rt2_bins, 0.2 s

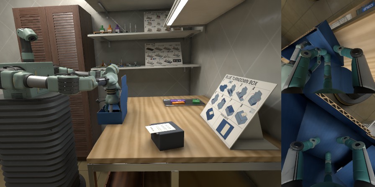R 551 -36 868, 0 0 -100, 0 100 0, 51, tips 0 -33 147, 29 17 147, -29 17 147. L 547 81 927, 9 -27 -96, 3 96 -27, 15, tips 0 25 146, 9 -8 143, -8 -7 143. Base. Camera 780 -1042 1218, -5 98 -20, 100 4 -4

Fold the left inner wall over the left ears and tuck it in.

0 128 128 128 128 128 128 173 128 129 127 127 127 128 129 128 128 129 124 123 142 127 130 216 128 135 130 138 122 131 117 121 131 128 128 128
